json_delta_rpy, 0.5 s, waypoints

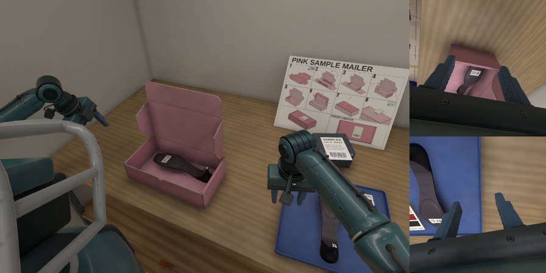R 465 -279 121, 9 -2 -100, -29 96 -5, 54. L 425 348 185, 31 -18 -93, 94 20 27, 70. Base. Camera 22 -297 695, 66 38 -64, 45 -89 -6

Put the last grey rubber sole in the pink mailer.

{"right": {"position": {"x": 39.8, "y": -128.7, "z": -16.7}, "rotation": {"roll": 0.9, "pitch": 5.3, "yaw": -10.4}, "grip": 0.52}, "left": {"position": {"x": 0.0, "y": 0.1, "z": -0.2}}}
